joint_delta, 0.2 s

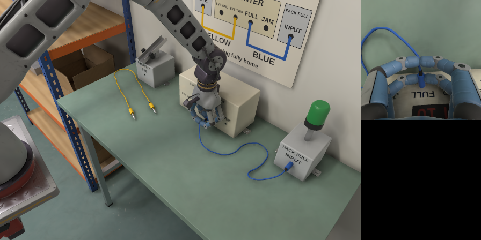R joints 11 48 95 0 37 -106, 862 -116 37, 0 0 -100, -8 100 0, 0, tips 19 -8 130, 18 5 129, -18 12 130, -18 -12 130. Torso joints 430. Camera 376 -626 693, 44 59 -68, 79 -61 -1

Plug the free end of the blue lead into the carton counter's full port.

R500477514500509513530t500482502i500521501m500512500r500488500
